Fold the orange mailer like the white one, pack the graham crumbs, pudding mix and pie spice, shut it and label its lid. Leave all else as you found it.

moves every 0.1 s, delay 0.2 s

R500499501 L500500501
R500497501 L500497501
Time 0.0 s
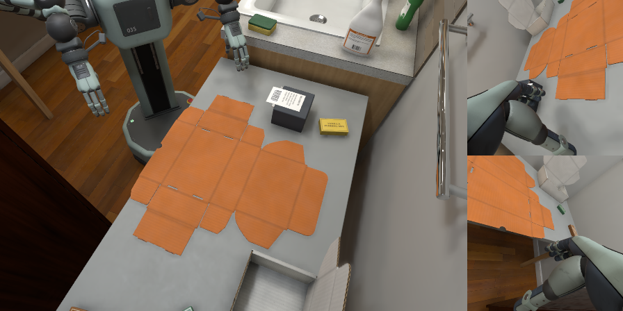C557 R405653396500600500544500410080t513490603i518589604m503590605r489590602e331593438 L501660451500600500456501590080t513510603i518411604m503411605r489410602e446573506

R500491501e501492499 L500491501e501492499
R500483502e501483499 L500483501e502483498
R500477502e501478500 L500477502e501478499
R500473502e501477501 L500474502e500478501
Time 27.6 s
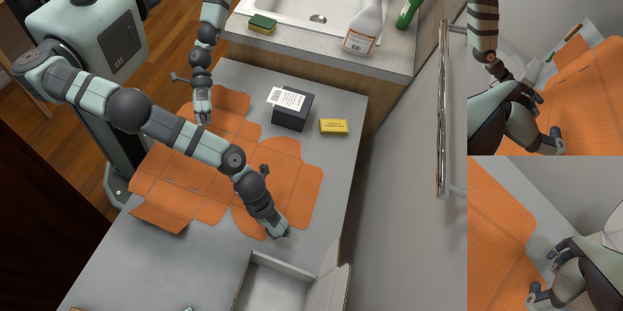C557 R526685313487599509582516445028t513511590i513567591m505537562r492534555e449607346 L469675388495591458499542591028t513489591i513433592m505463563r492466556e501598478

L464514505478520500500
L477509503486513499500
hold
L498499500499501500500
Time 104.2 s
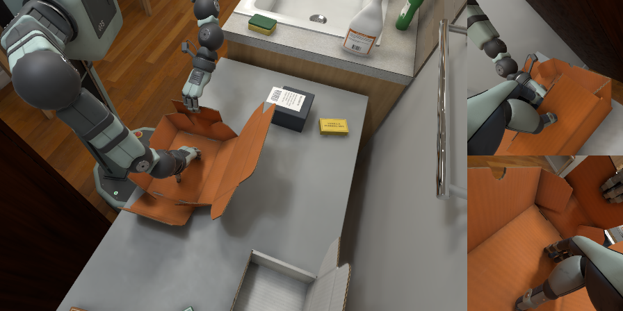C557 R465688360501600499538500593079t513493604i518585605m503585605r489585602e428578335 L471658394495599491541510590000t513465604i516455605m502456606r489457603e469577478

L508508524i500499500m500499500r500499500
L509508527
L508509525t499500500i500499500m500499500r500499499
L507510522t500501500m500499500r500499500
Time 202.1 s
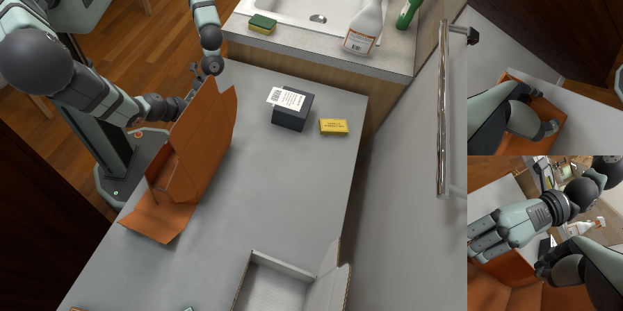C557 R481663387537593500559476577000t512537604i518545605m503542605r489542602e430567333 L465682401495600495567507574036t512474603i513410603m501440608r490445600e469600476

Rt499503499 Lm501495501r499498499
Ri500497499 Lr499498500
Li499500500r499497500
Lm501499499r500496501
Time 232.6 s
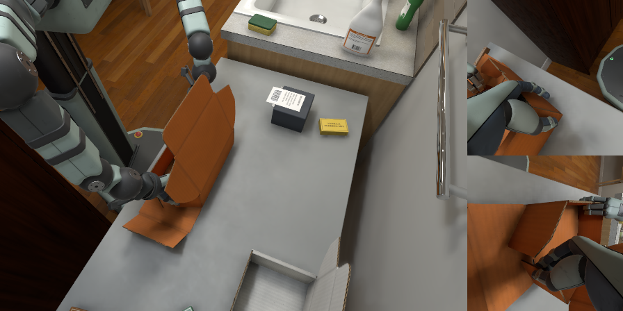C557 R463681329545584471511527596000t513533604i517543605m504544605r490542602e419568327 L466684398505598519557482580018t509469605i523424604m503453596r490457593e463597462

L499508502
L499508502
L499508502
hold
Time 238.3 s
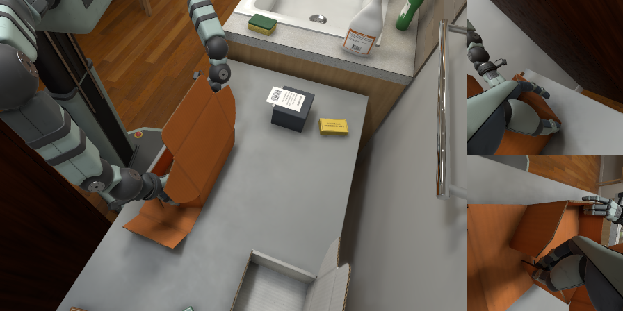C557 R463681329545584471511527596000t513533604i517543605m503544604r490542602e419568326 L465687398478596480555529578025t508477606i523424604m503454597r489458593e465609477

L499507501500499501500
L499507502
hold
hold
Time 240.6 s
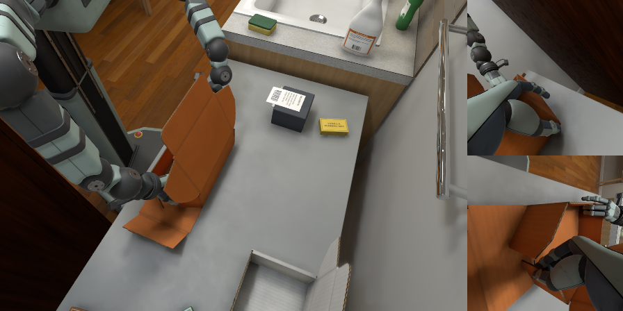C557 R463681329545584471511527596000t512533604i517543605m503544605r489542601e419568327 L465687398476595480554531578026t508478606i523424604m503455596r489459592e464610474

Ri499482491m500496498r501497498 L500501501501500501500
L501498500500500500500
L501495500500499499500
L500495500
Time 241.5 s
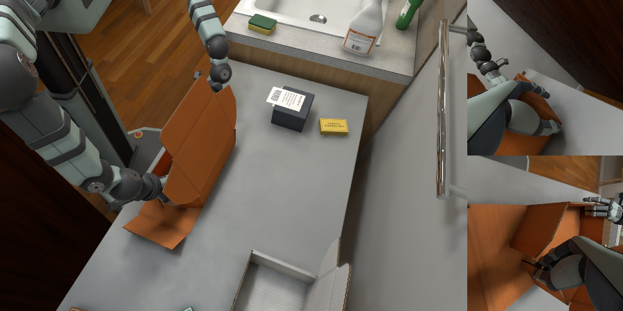C557 R463681329545584471512527596000t513533604i519543606m503544605r490542601e419568326 L466686397478596480554529579026t508478606i523424604m503454596r489458593e465609476

Lm500498501r500497502
Lm500497501r500497502
Lm500497502r500497502
Lr500497502
Ri497485493m501497499r500500501 Lm500497501r500497501
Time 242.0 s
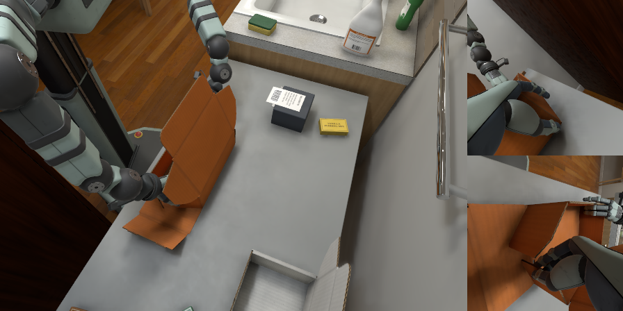C557 R464681329545584471512527596000t513533604i519543606m503544604r489543600e419568326 L466686397478595480554529579026t509477606i523424604m503451598r489453597e465609476

hold
Ri497484492r500499500
Ri498481491m500496498r500498499
hold
Ri497483491
hold
Lt499502500m500498500r501502500
Ri497484493r501500500 Lt500501500r500497501
Lt501501500r500497501
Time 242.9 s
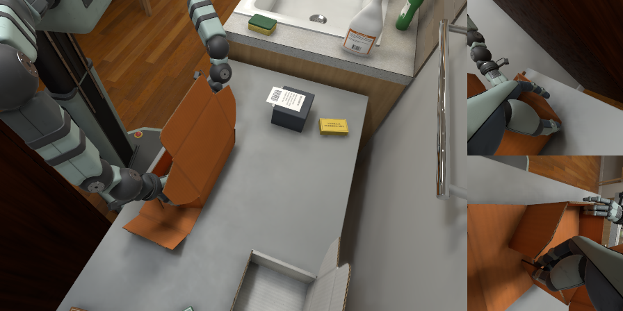C557 R464681329545584471512527596000t513533604i519543605m503544604r489542601e419568326 L466686397478595480554529579028t509477606i523424604m503449598r489451597e465609476

Lt501501500m501498500r500497501
Rt502526487i498481491 Lr500497501
Lt500501499m500497501r501497501
Lt499501499m501497501r501497501
hold
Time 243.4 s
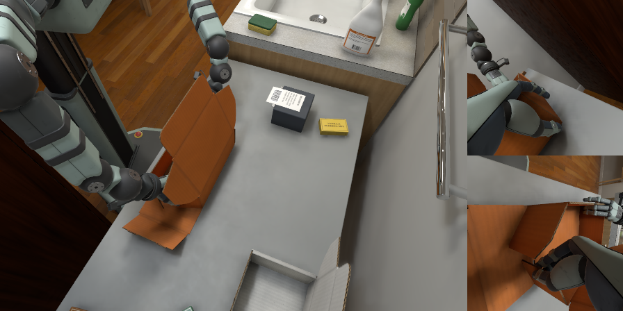C557 R463681329545584471512527596000t513533604i518544606m503544604r490543601e419568326 L466686397478595480554529579030t509479606i523424604m503448598r489446599e465609476

hold
hold
L499495501
L499490501
L499488502
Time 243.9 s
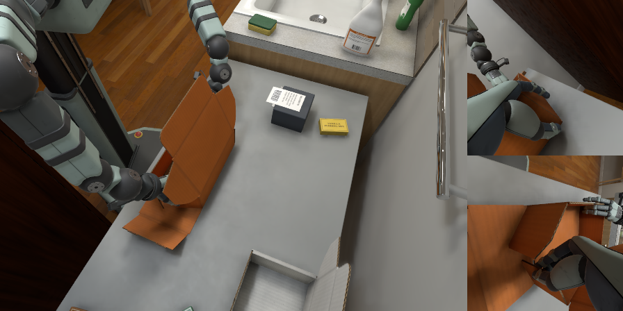C557 R463681329545584471512527596000t513533604i518543606m503544604r490543601e419568326 L466685397478595480554529579031t509479605i523424604m503447599r490445599e465609477

L499488502
Rt501527487i498480490r500498499 L500488502
L499488502499501501500t500504500m500497501r499497501
L499492501m499497501
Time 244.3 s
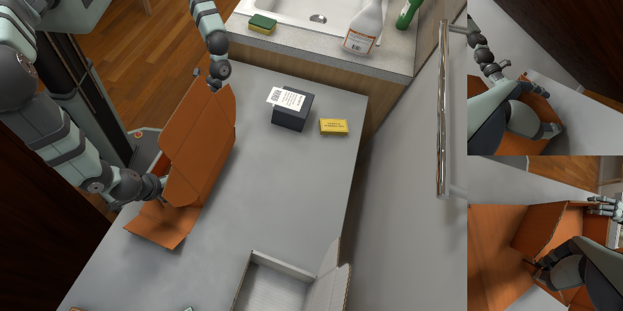C557 R463681329545585471512527596000t513533604i518544606m503544604r490543601e419568326 L466680397478596480554529579032t509480605i523424604m504446599r490445599e467606479

Lt500504500m499497501r500497501
Lt500504500m499497501r500497501
Lt500501499m500497501r500497501
L499498501
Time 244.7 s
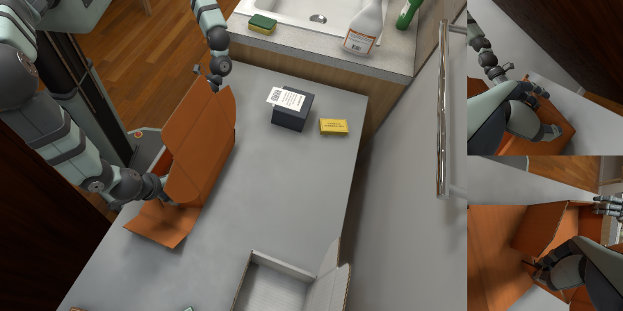C557 R463681329545584471512527596000t512533604i518543606m503544604r490543601e419568326 L466678397477595480555530578037t508484605i523424604m503443600r490442601e468605479

L499489501t501498499m501500501r500498501
L500480501
Rt503527486i498481490 L500476500499500499500r500498501e505492508
L500476498498499497500t500499500m500500501r500499500
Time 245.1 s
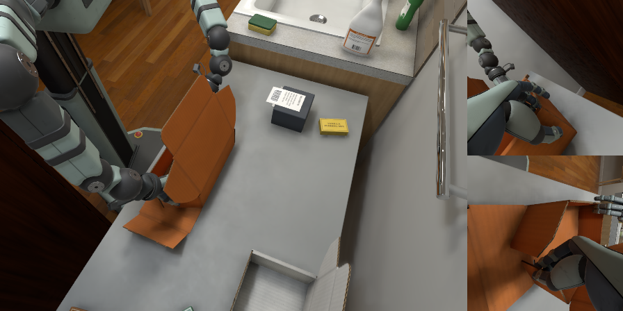C557 R463681329545584471511527596000t512533604i518543606m503544604r490543601e419568326 L466675397477595480554530578038t509483604i523424604m503441601r490439602e469603481

L501478495496495490500
L501479492493492482500
L502479490491491479500m500500501
L503480489491490479500
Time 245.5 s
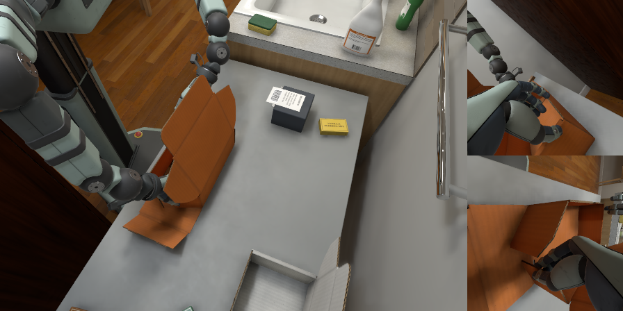C557 R463681329545584471511527596000t512533604i518543606m503544604r490543601e419568326 L467666395490596474554527580037t509482604i523424604m504441602r490437602e472600490

L503481488491490479500m500499501e500503512
L502481488491490478500e499505508
L502482488491490478500m500499501e498506503
L504483488491491479500m500499501
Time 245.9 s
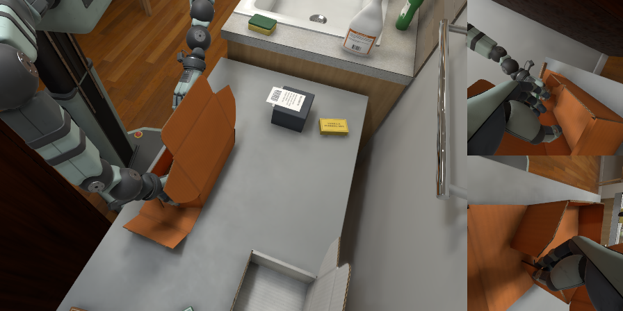C557 R463681329545584471511527596000t512533604i518543606m503544604r490543601e419568326 L469656389525589462550522584037t509482604i523424604m503441603r490437602e472601495

L509483488492492481500
L514484488494493485500m500499501
L521486487496496492500
L526488488m500499501e501494490
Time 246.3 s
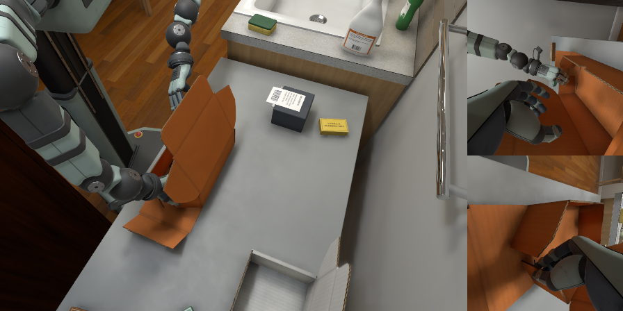C557 R463681329545584471511527596000t512533604i518543606m503544604r490543601e419568326 L474647383557571458543518588038t509482604i523424604m503439604r490437602e472602494

Rt504527486m501497499 L526488490e501494491
L522489492
L521491492
L522493492
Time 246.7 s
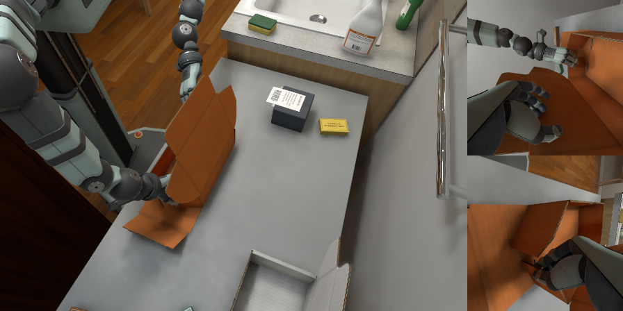C557 R463681329545584471512527596000t512533604i518543606m503544605r490543601e419568326 L485642378559569457543519588038t509482604i523424604m503438605r490437602e472599490

L522495492r499500501
L522497492r499501501
L522499491
L521500492r500501500e497500485
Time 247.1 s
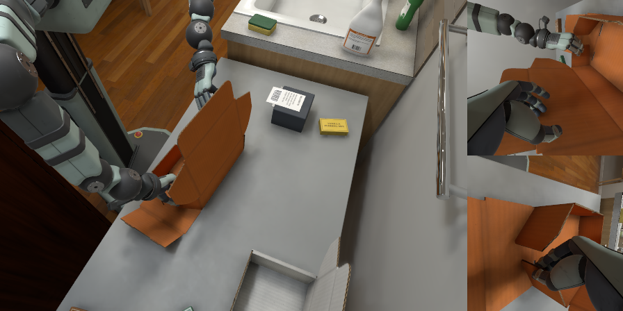C557 R463681329545584471512527596000t513533604i518543606m504543604r490541600e419568326 L495640374558569457543518588038t509482604i523424604m503438605r489437603e472595485

L512501496r500500499e497503491
Lr501498499
L500500502r501498499
hold
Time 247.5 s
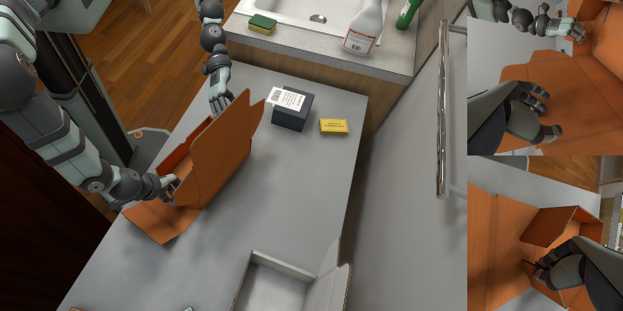C557 R463681329545584471512527596000t513533604i518543606m504543604r490541600e419568326 L501641371559569457543519588038t509482604i523424604m503438605r489438602e471595481

Lr500499500
Lr499501501
L494499504t504507500i495508501m500494500r499495501
L484499511t504510500i495505501m500491500r499491501
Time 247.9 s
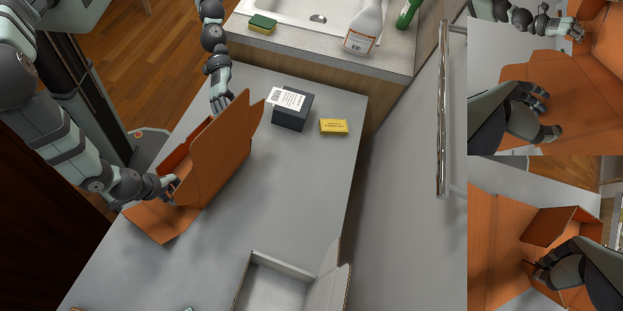C557 R463681329545584470512527596000t513533604i518543606m504543604r490541600e419568326 L501641372559569457543519588039t509482604i522424604m503438605r490437602e471595481

L479500515501500501500t503512500i496500501m500489500r500489500
L480500515504500503500t501512500i499493500m500489500r500484499
L484501512507502507500t500509500i500493500m500492500r500491499
L487502509510503510500m500495500r500496500e501492497
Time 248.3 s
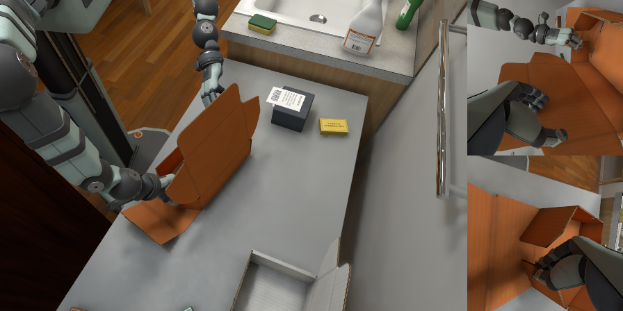C557 R463681329545584470512527595000t513533604i518543606m504543604r490541600e419568326 L493641377557571459543517589056t513494605i518426605m503426605r489425602e473595487

Rt501527486 L490502508512503512500
L490502507512504513500
L492502506509503510500
hold
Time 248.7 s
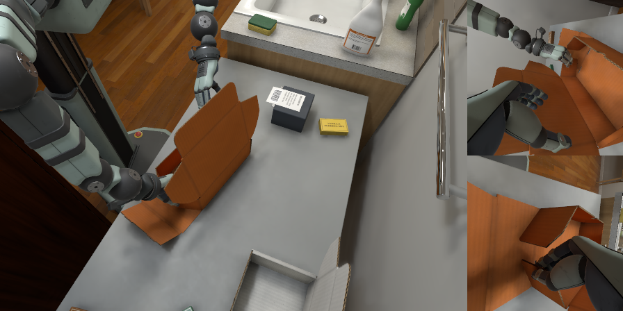C557 R463681329545584470512527596000t513533604i518543606m504543604r490541600e419568326 L488643381540587471545509589066t513500605i518422605m503422605r489421602e473590484

L498500502501500501500
L499499501
hold
hold
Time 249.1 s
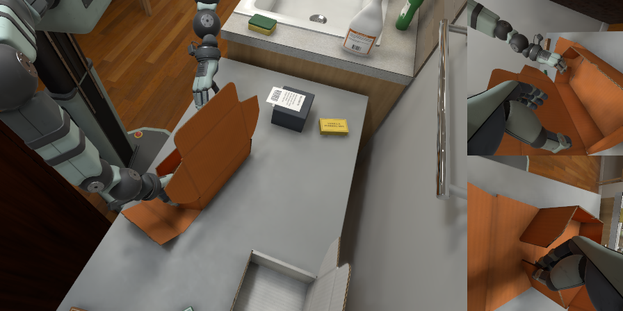C557 R463681329545584470512527596000t513533604i518543606m504543604r490541600e419568326 L487643382538588473545508589066t513500605i518422605m503422605r489421602e473588483

hold
R500502502 L500500502 B500500499
R502502503500499500500 L500500504500499500500 B501501496
R503502504500498500500 L500500505 B502501494
R504502505500498500500 L501499507500498500500 B503501491
R505502507499497500500 L502499508500497500500 B504502489
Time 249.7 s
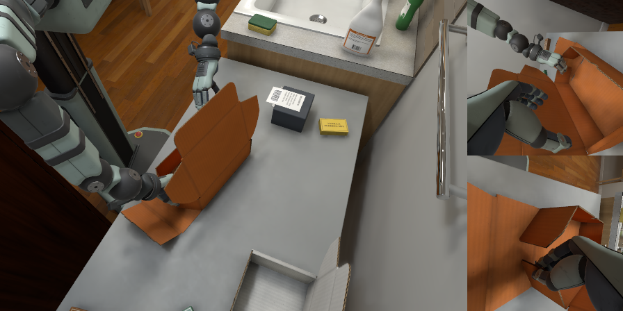C557 R463681329545584471512527596000t513533604i518543606m504543604r490541600e419568326 L487643382538588473545508589066t513500605i518422605m503422605r489421602e474588483

R507502507499497500500 L501499509500497500500 B504503487
R508502509500496500500 L502500511500497500500 B505503485
R509502510500496500500 L502500512500497500500 B505503483
R510502510500496501500 L502500513500496500500 B506503481
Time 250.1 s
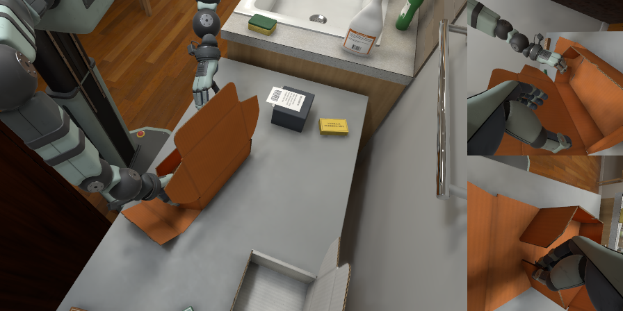C557 R463681329546584471512527596000t513533604i518543606m504543604r490541600e418568327 L487643382538588473545508589066t513500605i518422605m503422605r489421602e478588484

R511502510499495501500t502527486i498480489m500499500 L502500514500496500500 B506503479
R511502511499495500500 L502500515500496500500e502503514 B506503479
R511502511500495500500 L502499515500495500500e501506512 B507504478
R512502512500495500500 L502499515500495500500e501504512 B507504478
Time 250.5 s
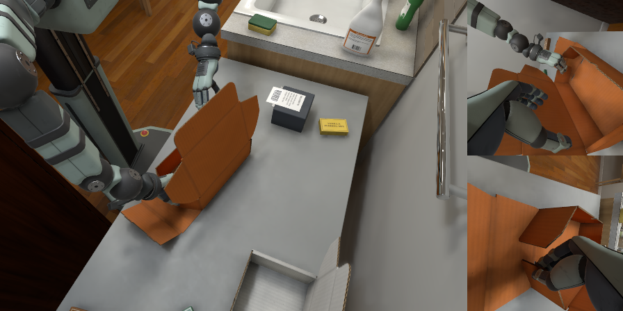C557 R463681329545584471511527596000t513533604i518543606m504543605r490541600e418568327 L487643382538588473545508589066t513500605i518422605m503422605r489421602e484589485

R513502512499495500500 L503500516500496500500 B507504477
R512502512499495500500 L503500515500496500500 B507503478
R511502512500495500500 L502500515500495500500 B507503478
R511502511500495500500 L502500514500495500500 B507504478
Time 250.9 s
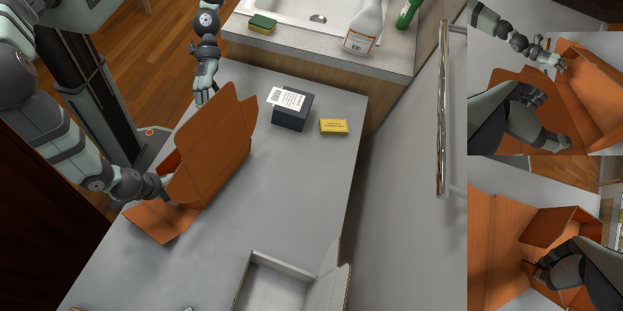C557 R464681329545584471511527596000t513533604i517543605m504543605r490541600e418569328 L487643382538588473545508589066t513500605i518422605m503422605r489421602e491590484

R511502511500496500500 L502500514500496500500 B506504479
R510502511500496500500 L503499514500496500500 B506503480
R509502510499496500500 L502499513500497500500 B505503482
R508502508499496501500 L501500510500497500500 B505503484
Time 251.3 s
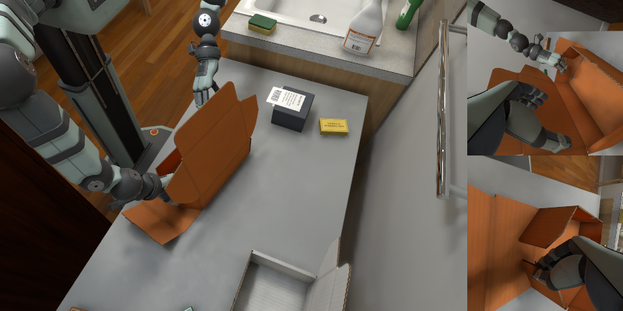C557 R464681329546584471512527596000t513533604i517543605m504543605r490541600e417569328 L487643382538588473545508589066t513500605i518422605m503422605r489421602e497590483

R507502508500497501500 L501500510500497500500 B504502486
R506502507500497500500 L501500509500497500500 B504502488
R505502506 L501500507 B503502490
R504502505499498500500 L501499505500499500500 B502501493
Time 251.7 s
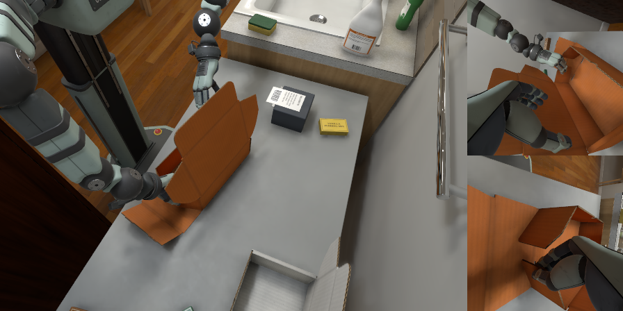C557 R464681329545584471511527596000t513533604i517543605m504543605r490541600e417569329 L487643382538588473545508589066t513500605i518422605m503422605r489421602e502590482

L500499504 B501501495
R501502502
L500500502
hold
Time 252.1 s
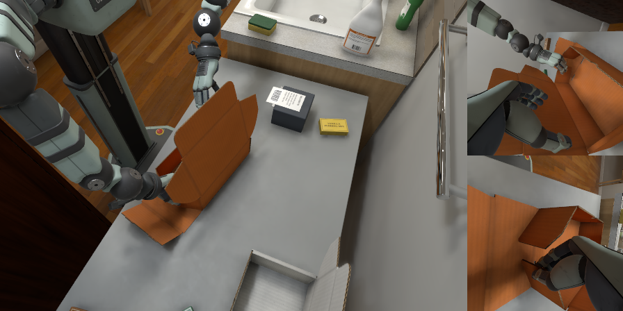C557 R464681329546584471511527596000t513533604i517543605m504543605r490541600e417569329 L487643382538588472545508589066t513500605i518422605m503422605r489421602e503589482

hold
R500499501500500500500 L497514494506501506500
L494528486511503512500
L493533483513503514500
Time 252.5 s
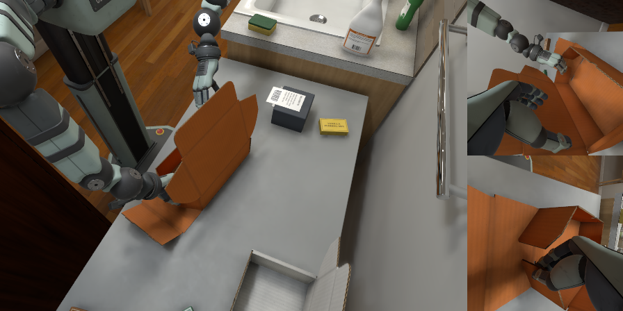C557 R464681330546584471511527596000t513533604i517544606m504543605r490541600e417569329 L487646382535591476545507589066t513500605i518422605m503422605r489421602e503590480

L493533484513503513500
R499500501 L494534488510502510500e485514467
L496536491507502508500e484518473
L499538496504501505500e486518480
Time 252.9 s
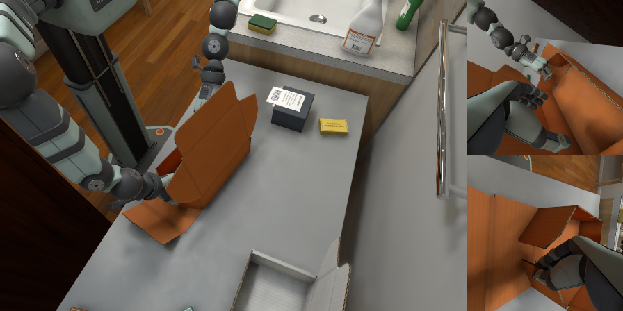C557 R464681329546584471511527596000t513533604i517544606m504544605r490541600e416569329 L483661375516598492549499587066t513500605i518422605m503422605r489421602e497594464

L502539498e487520487
L502541499e486523489
L502538500e486520489
L501526501e489514491
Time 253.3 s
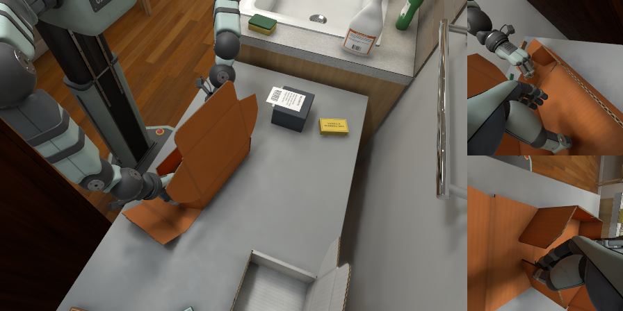C557 R464681329546584471511527596000t513533604i517544606m504543605r490541600e416569329 L484679373511599496549498587066t513500605i518422605m503422605r489421602e491603458

L500514501
R499499501 L499508501
R499498501t502526487m500498499 L499507501
L500504501
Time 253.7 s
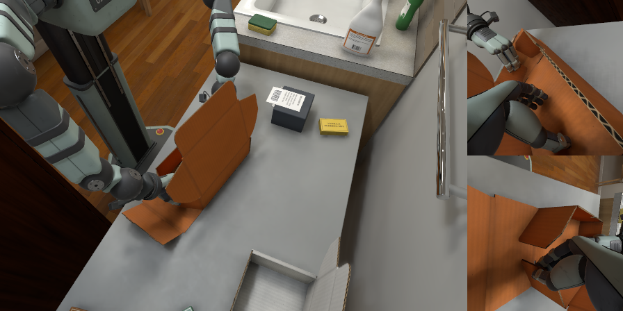C557 R464681329546584471511527596000t513533604i517544606m504544605r490541600e416569329 L484687372511599496550498587066t513500605i518422605m503422605r489421602e488607456

hold
L500503503501500499500
hold
hold
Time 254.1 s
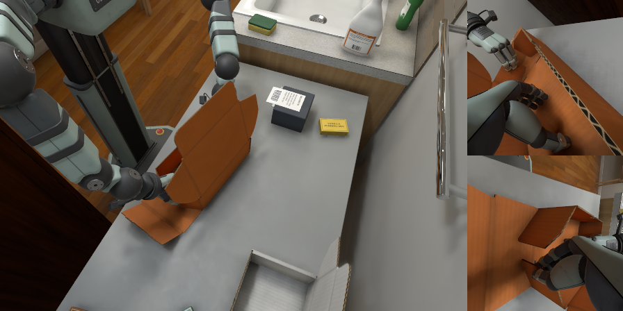C557 R464681329546584471511527596000t513533604i517544606m503543605r490541600e416569329 L484688372511599495550499587066t513500605i518421605m503422605r489421602e488607455

hold
hold
R499499502
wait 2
R501499508499498500500 L500503510501498499500i499500500
R504499515499497500500t501526487 L500503518501497499500
R505498518500497500500 L500502522501497499500
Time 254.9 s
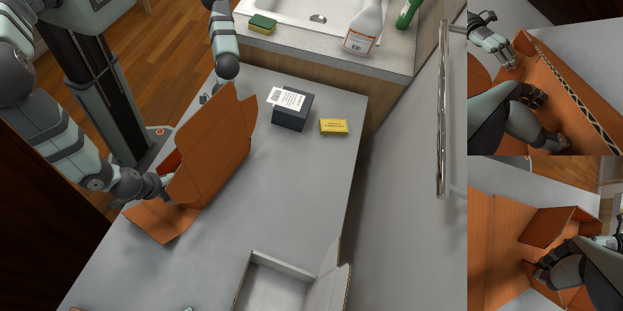C557 R464681331546584471510527596000t513533604i517544606m503543605r490541600e417568330 L484688374511599495548499587067t513500605i517420605m503421605r489421602e489608457

R506498518500497500500 L501502523502496500500i501502501
R506499517499496500500 L500502522502496500500i501503501
R505499517499496500500 L500502522501497499500
R505499517500496500500 L500503522501497499500i501504501e505505519
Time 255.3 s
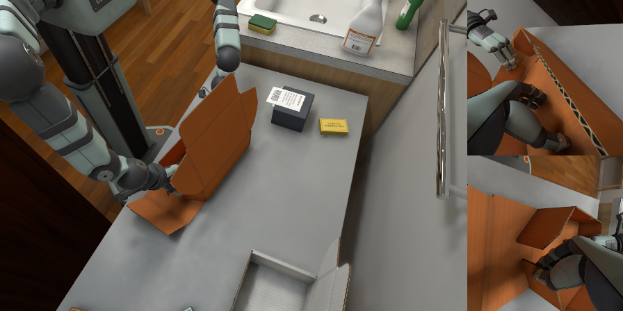C557 R467681338547584473506527596000t513533604i518544606m503543605r490541600e421568332 L484688381511599496544499590067t513500605i517419605m503421605r489421602e493608466

R505499517500497500500 L500503522502497500500e504505518
R505499518500497500500 L500503522502497500500i501505501
R505499518499496500500 L500503522501496499500i502506501
R505499518499496500500 L500503522501496499500
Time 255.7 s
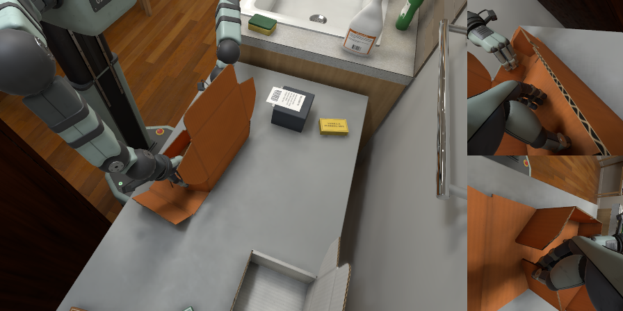C557 R469681345549584476501527596000t513533604i518544606m503543605r490541600e424567334 L485688389511599496540499592067t513500605i517419605m503421605r489421602e496609475

R505499517500497500500 L500503521502497500500i501506500
R503500510500498500500t499526487 L500503514i501506500
L500503507
hold
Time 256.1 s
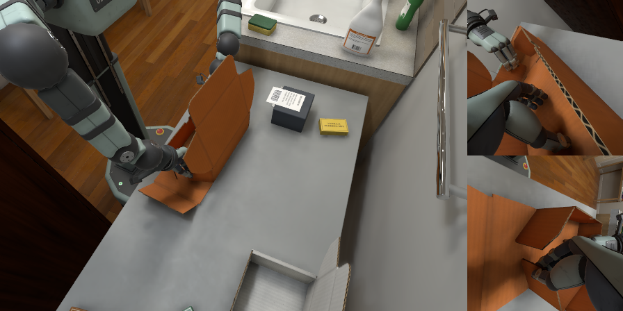C557 R471681351550584478497527596000t513533604i518544606m503543605r490541600e428567336 L485688396511599496536500593066t513500605i518422605m503421605r489421602e497609482

R499499500 L499503503
hold
Rt500518492i499485493 Li500503501
Rt500506498i500496498m500500499 L500505503i500502501
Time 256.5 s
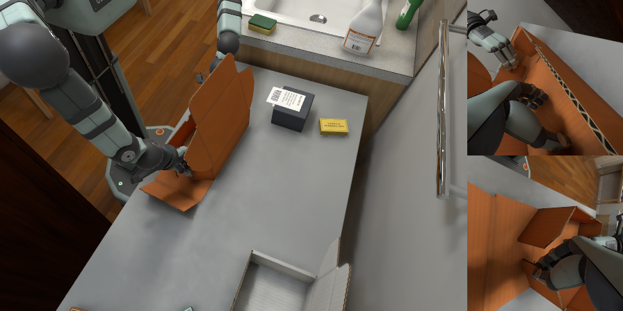C557 R471681351550584478497527596000t513533604i517544606m503543605r490541600e428567336 L485688396511599496536499593065t513500605i518423605m503421605r489421602e497609483

Rt500499500i501500500m500501500 L500507503
Ri501500500r500501500 L500509504
R500500501t500499500i500501500m500501500r500502500 L500510504i499500500
hold
R500498500t500498499i500503499m500504500r500504500 Li500499500
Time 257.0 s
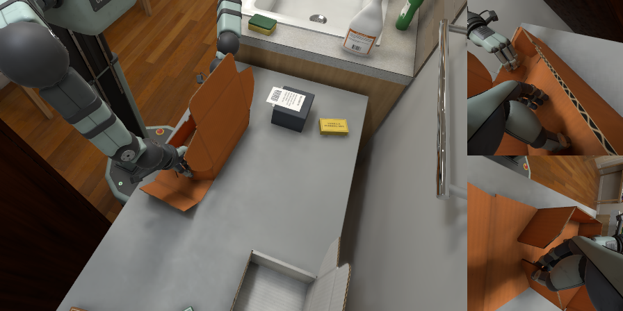C557 R471681352550584478497527596002t513530604i518546606m503544605r490542600e428567336 L485688396511599495536501593065t513500605i518424606m503421605r489421602e497609483

R497490501t499493499i500508499m500508500r500508501
R495482502t499490500i500509500m500510501r500511502 Li500498500
R494479502t500493500r500509502
R494479501t500498500m500504500r500506501e489481498 Li500497500
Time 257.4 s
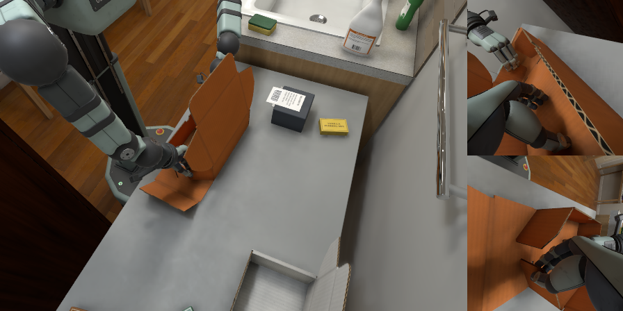C557 R470678352550584478497527596011t513527604i518551605m503550605r490548601e427563336 L484688396510599495536501593065t513500605i518424605m503421605r489421602e497610483

R494477501t500501501i500501500
R495477500501502500500 Li500497500
R499485498503507502500 Li500496500
R503494495506513504500
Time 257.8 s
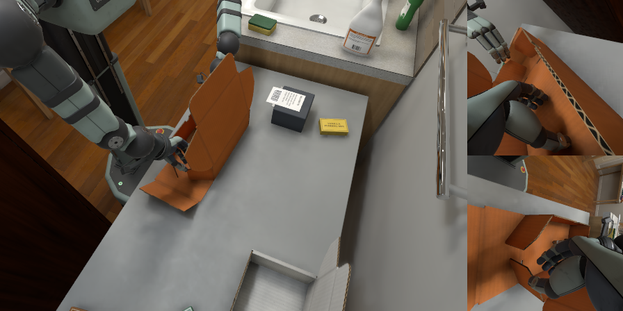C557 R467668352550584478497527596020t512522604i518555606m503555605r490555602e421554336 L484688396510599495536501593064t513500605i518424605m503421605r489421602e497609483

R506498493508516504500 Lt500501500i500496500
R506500491508516504500 Li500495500
R506500491507516504500
R506500492507516504500
